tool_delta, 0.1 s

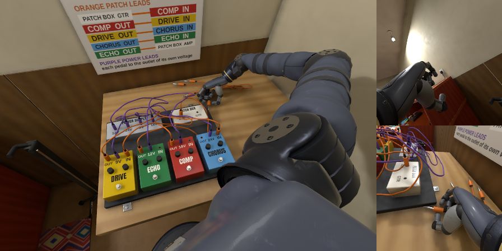R 93 539 544, -12 89 -44, -96 0 27, 14, tips 17 27 107, 18 67 108, 6 43 74, -10 40 66, -22 39 60. L -537 310 46, -62 50 60, 36 86 -35, 33, tips 15 -13 110, 15 -80 110, 7 -43 74, -10 -40 66, -21 -39 60. Base. Head -46 52. Camera 539, 0 79 62, 100 0 0

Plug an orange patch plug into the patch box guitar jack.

R499500503500500500501t500500500m500500500r500500500l500500500 L500500499500500500501t500500500i499499500m500500500r500500499l500500500 B500500500
